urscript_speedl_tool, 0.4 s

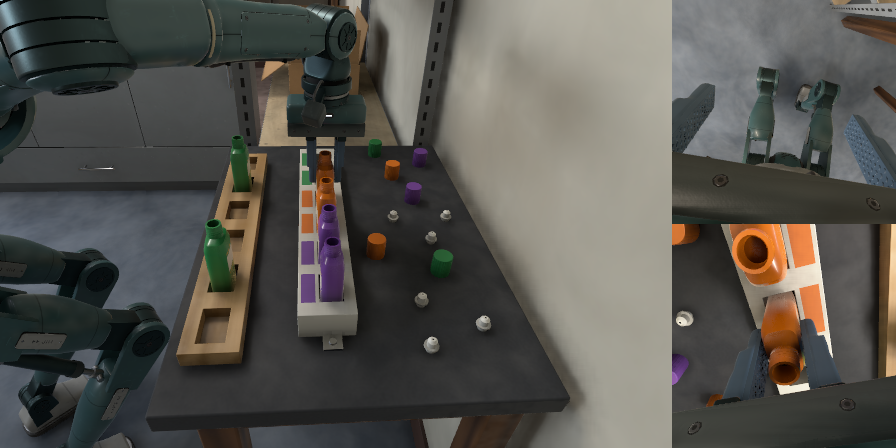R -9 332 571, -1 100 0, -100 -1 -6, 28. L -483 101 987, 0 100 0, 73 0 -69, 110. Base. Camera 420, 2 60 80, 100 -3 0

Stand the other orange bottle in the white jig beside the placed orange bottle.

speedl(in_tool([0.000, -0.001, 0.016, 0.00, 0.00, 0.00]), a=5) # right
rq_move(154) # right
speedl(in_tool([0.000, 0.000, 0.000, 0.00, 0.00, 0.00]), a=5) # left
rq_move(0) # left
set_base([0.000, 0.000, 0.000])
